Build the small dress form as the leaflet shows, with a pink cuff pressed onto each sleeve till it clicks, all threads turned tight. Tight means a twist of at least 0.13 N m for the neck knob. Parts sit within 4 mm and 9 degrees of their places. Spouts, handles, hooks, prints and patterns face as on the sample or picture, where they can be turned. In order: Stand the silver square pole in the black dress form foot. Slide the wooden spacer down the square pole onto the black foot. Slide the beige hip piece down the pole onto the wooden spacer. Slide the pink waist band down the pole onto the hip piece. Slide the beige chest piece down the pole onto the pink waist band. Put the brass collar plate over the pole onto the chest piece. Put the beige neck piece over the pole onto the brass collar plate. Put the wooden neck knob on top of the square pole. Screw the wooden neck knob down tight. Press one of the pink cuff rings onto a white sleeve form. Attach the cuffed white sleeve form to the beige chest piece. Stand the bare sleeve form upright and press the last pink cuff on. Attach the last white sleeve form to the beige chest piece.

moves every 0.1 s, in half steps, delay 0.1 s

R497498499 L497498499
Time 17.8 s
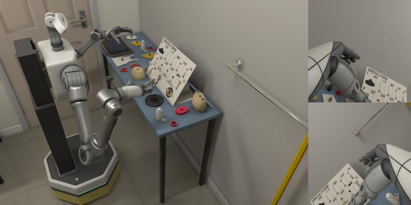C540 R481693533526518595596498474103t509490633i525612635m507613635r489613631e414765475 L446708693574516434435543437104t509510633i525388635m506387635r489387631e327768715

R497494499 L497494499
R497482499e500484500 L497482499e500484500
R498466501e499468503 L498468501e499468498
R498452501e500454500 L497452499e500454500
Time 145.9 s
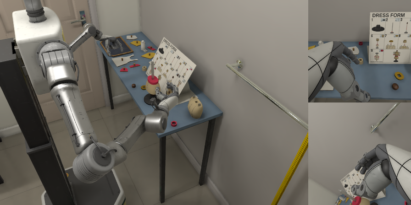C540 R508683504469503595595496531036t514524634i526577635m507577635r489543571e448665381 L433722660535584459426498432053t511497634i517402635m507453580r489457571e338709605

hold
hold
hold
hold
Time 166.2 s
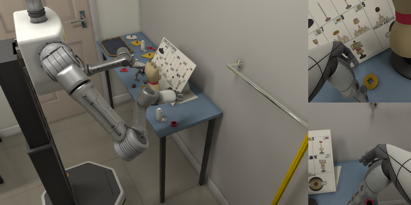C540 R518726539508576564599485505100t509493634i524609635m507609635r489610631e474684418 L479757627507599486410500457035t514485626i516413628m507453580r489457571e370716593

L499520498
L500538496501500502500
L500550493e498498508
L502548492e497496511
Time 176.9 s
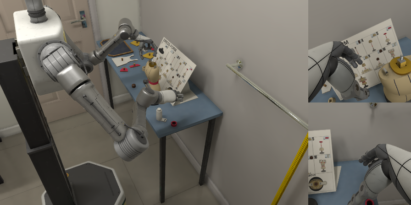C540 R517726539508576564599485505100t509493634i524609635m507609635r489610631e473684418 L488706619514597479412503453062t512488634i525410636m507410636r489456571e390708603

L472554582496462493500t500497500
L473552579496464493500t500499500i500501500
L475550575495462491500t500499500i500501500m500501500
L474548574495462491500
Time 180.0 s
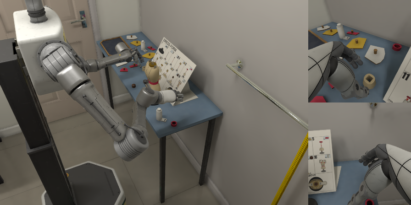C540 R517726539508576564599485505100t509493634i524609635m507609635r489610631e473684418 L475761684547588495489500401057t513485634i525413636m507412636r489456571e384711601

L519534496500500500500m500505500e529492501
L514524496t501496500i500505500m500506500
L507516496t500499500i500502500m500501500
R497498499 L501508497t500494499i500504499m500503499r500500499
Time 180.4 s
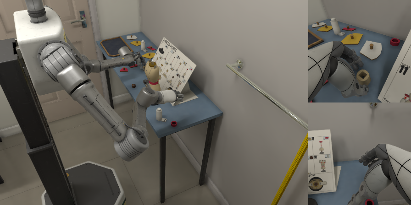C540 R518726539508576564599485505100t509493634i524609635m507609635r489610631e473684418 L478767683547588495489500401046t513481634i525418636m507419636r489456571e387710601

Lt500498500i500502500m500501500r500500501
Lt500498500i500502500m500502500r501500500
Lt500495499i500504499m500505499r500500498
Lt500490499i500506499m500507499r500500497
Lt500490499i500505500r500500497
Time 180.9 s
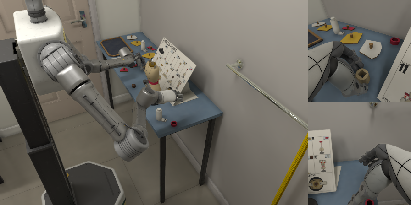C540 R517726539508576564599485505100t509493634i524609635m507609635r489610631e473684418 L478768683547588495489500401036t514475633i525423635m507423635r489456570e388710601

Lt500493499i500504500m500504499r500500497
Lt500495499i500505499m500504499r500500497
Lt500494499i499506499m500505499r500500497
Lt500494498r500500497
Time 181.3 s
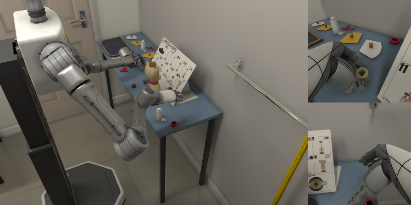C540 R518726539508576564599485505100t509493634i524609635m507609635r489610631e473684418 L478768683547588495489500401029t515471633i526425635m507426634r489456566e388710601

Lt500492498r500499497
Lt500491498i500505499r500499497
L500496500t500491498
L500486500t500491498m499504499r500499498
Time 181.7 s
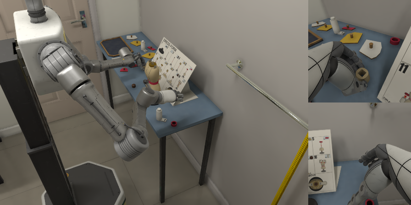C540 R518726539508576564599485505100t509493634i524609635m507609635r489610631e473684418 L478768683547588495489500401029t515472633i526426635m507427634r489455562e388710601

L499472498t500491498i499505499
L498454497500502500500t500491498r500498499
L499438491500504500500t500491498m500504499
L503430470500514500500t500490498
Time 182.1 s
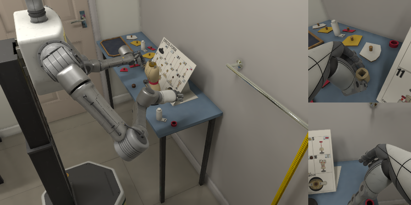C540 R518726539508576564599485505100t509493634i524609635m507609635r489610631e473684418 L478763683547588495489500401028t515472633i525426635m506427635r489454561e387710601

L507430449500526500500t500490498
L509432434500534500500t500490498i499506499
L512434426498538501500t500491498e462500523
L514432422498540501500t500491498
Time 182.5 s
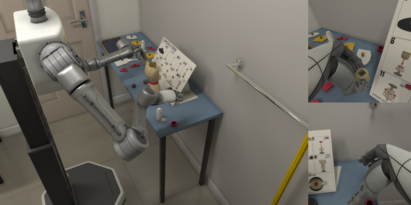C540 R517726539508576564599485505100t509493634i524609635m507609635r489610631e473684418 L480749674545588488474501403028t515471633i525426635m507427635r489453560e380712601

L512432423497542499500t500491498
L514432422497542499500t500491498
L512432423498542501500t500491498
L514432422498540501500t500491498
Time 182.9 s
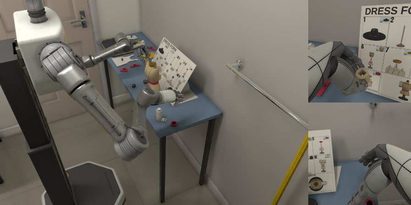C540 R518726539508576564599485505100t509493634i524609635m507609635r489610631e474684418 L483735657540589476448500415028t515471633i525427635m507427635r489453560e374711606

L514432422497540499500t500491498
L515432424499540498500t500491498
L514430422499542498500t500491498
L514430422498542501500t500491498
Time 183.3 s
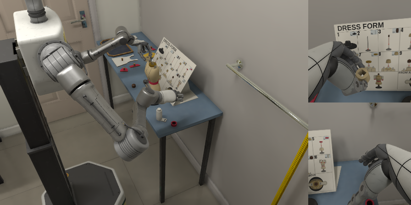C540 R518726539508576564599485505100t509493634i524609635m507609635r489610631e474684418 L486721640531589466426500433028t515471633i525427635m507427635r489453560e373708612

L514432422498540501500t500491498
L515430424498540501500t500491498
L516430421497540499500t500491498
L516430421497540499500t500491498
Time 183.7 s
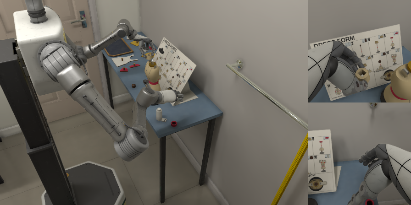C540 R518726539508576564599485505100t509493634i524609635m507609635r489610631e474684418 L489707624520589458410500457028t515471633i525427635m507427635r489453560e379703619

L516432421498540501500t500491498
L514430422498540501500t500491498
L515432424498540501500t499491498
L515446428498536501500t499491498
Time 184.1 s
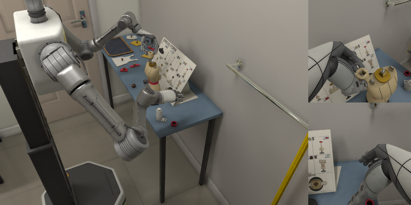C540 R518726539508576564599485505100t509493634i524609635m507609635r489610631e474684418 L492691605505589454401499488028t515471633i525427635m507427635r489453560e393694625

L512466437499532498500t499491498
L507494461499520498500t499491498
L502514487t499491498
L497514499t499491498
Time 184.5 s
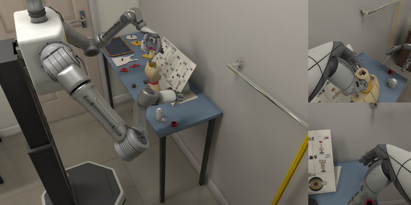C540 R518726539508576564599485505100t509493634i524609635m507609635r489610631e474684418 L495686594496589454400499507028t515472634i525427635m507427635r489453560e399692626

L497506502t499491498
Lt499491498
Lt499491498
L499500498t499491498
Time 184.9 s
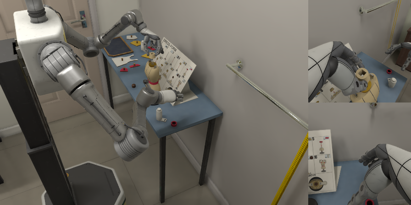C540 R517726539508576564599485505100t509493634i524609635m507609635r489610631e473684418 L495688595496588453400500507028t515472634i525427635m507427635r489453560e398693625

L498506497499502498500t499491498
L498514497t499491498
L498518497499502498500t499491498
L499520498t499491498
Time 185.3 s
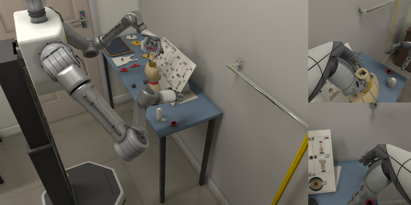C540 R518726539508576564599485505100t509493634i524609635m507609635r489610631e474684418 L495690594497588453400500508028t515472634i525427635m507427635r489453560e397693625

L497520499t499491498
L497520499t499491498
L497522499t499491498
L497522499t499491498
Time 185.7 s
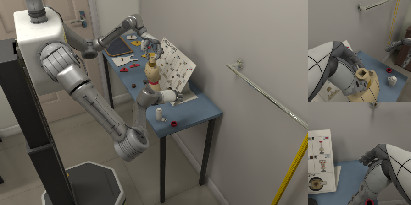C540 R518726539508576564599485505100t509493634i524609635m507609635r489610631e474684418 L495695594497588453400501508028t515472634i525427635m507427635r489453560e395695623

L498522501500498500500t499491498
L498520501500496500500t499491498
Lt499491498
L497502499t499491498
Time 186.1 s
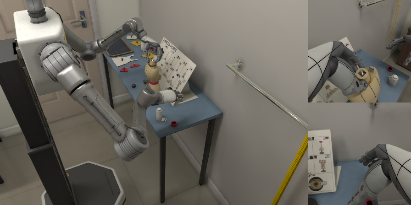C540 R518726539508576564599485505100t509493634i524609635m507609635r489610631e474684418 L495700594497588453400501507028t515472634i525427635m507427635r489453560e393697622

Lt499491498
Lt498491498
Lt499493499i500505499m500503500
Lt500498500i500502500m500501500
Lt500501500i500499500m500499500
hold
Li500499500m500499500
Lt500501500i500499500m500499500
Lt500503500i500497500m500496500
Lt499504500i499496500
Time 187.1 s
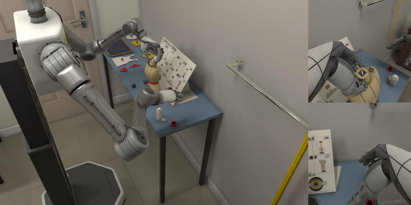C540 R518726539508576564599485505100t509493634i524609635m507609635r489610631e474684418 L495700594497588453400501507032t515474634i526425636m507426635r489453560e393697622

Lt500502500i500497500m500497500r500501502
Lt500501500r500502505
L498496501t500502500i500499500m500498500r500501506
L498490504t499505500i500495500m500495500r500501506
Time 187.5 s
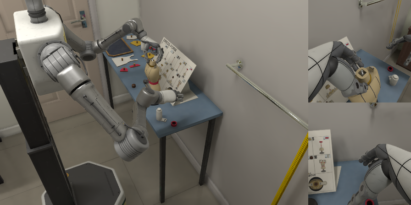C540 R518726539508576564599485505100t509493634i524609635m507609635r489610631e474684418 L495700594497588453400501507039t514477634i525421636m507422635r489454563e393697622

L498482508t499507500i500493500m500493500r500501505
L498472513r500502504
L500464516
L500468516
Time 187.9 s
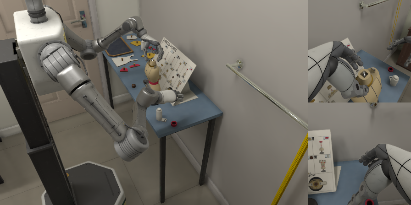C540 R518726539508576564599485505100t509493634i524609635m507609635r489610631e474684418 L495697596497588453400501507052t513483634i525415636m507415635r489456570e394696623

L500478512r500500501
L499486505
L497494502
hold
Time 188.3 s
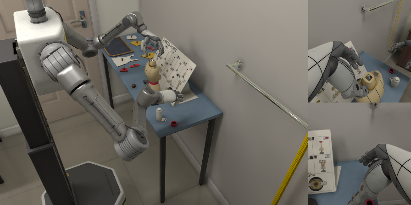C540 R518726539508576564599485505100t509493634i524609635m507609635r489610631e474684418 L496692598497588453400501507053t513484634i525414636m507414635r489457571e396693626

hold
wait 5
L490498506503502501500t500498500i500501500m500501500
L480494514506506499500t500493500i500503500m500503500r500500498
L465490528511514496500t500499500i500501500m500501500r500499500e482490520
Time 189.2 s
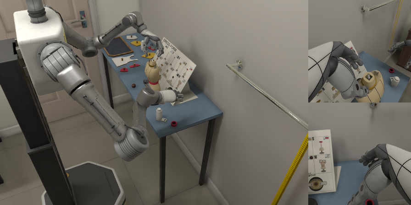C540 R518726539508576564599485505100t509493634i524609635m507609635r489610631e474684418 L495692599497588453400500507053t513484634i525414636m507415635r489457571e395693626

L451488539518518494500r500500501e473486530
L443488545521522492500r500500501e464480538
L443490548524526493500t500502500e461476540
L443496545524526493500
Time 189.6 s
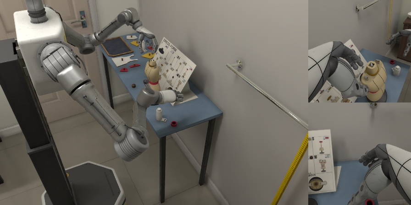C540 R517726539508576564599485505100t509493634i524609635m507609635r489610631e473684418 L486690607496593465402503519050t513482634i525416636m507416635r489457572e389690632

L448506542524526493500
L451536539522524494500
L455564534518520494500
L462586530514516496500
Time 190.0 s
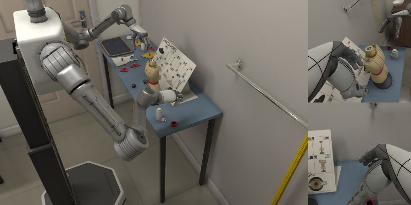C540 R517726539508576564599485505100t509493634i524609635m507609635r489610631e473684418 L475693617496598482407503538051t513483634i525415636m507416635r489457572e378687638

L469594526512512497500
L473598521510510497500e456528477
L475598517508508498500e461530474
L478598513508508498500e467526476
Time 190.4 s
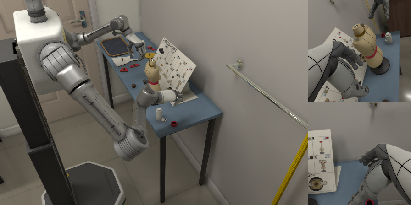C540 R517726539508576564599485505100t509493634i524609635m507609635r489610631e473684418 L468713623497600491412502547051t513483634i525415636m507416635r489457572e366691635

L479598515508508498500e470520476
L479600515508506498500
L479598515508506498500
L481590511507506496500
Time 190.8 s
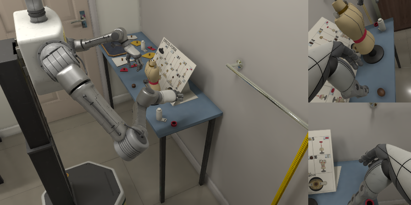C540 R518726539508576564599485505100t509493634i524609635m507609635r489610631e473684418 L464734626498600496415500552051t513483634i525415636m507416635r489457572e359696630

L486580508505504497500
L493558504
L496536500
L497514499
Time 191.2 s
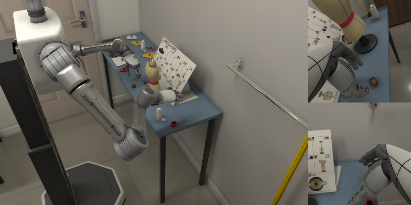C540 R517726539508576564599485505100t509493634i524609635m507609635r489610631e473684418 L461751629500600500416500555051t513483634i525415636m507416635r489457572e357699627

L499502498
hold
hold
hold
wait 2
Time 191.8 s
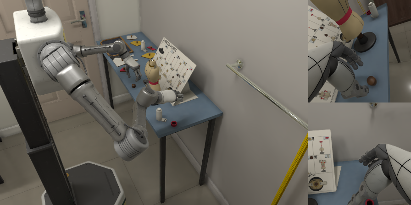C540 R517726539508576564599485505100t509493634i524609635m507609635r489610631e473684418 L461754629500600500416500554051t513483634i525415636m507416635r489457572e357699626

L499496498
hold
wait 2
L499508498
L499520498
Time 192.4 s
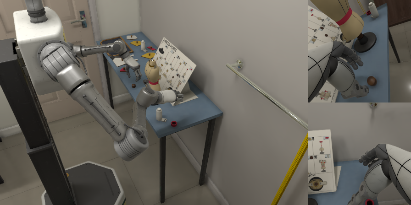C540 R517726539508576564599485505100t509493634i524609635m507609635r489610631e473684418 L461753629500600500416500554051t513483634i525415636m507416635r489457572e357699626

L501538497
L501550497t500498500i500502500m500501500
L499548498t501495500i500505500m500505500e513514483
L497540499i500505500e511512484
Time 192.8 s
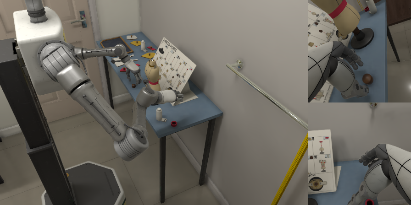C540 R517726539508576564599485505100t509493634i524609635m507609635r489610631e473684418 L462762628500600500416500555049t513482634i525417636m507416635r489457572e358701624

L497528499t501496500i500505500m500505500
L499520498t500497500
L499510498t500498500m500501500
Lt500493499i500504499m500503499r500500498
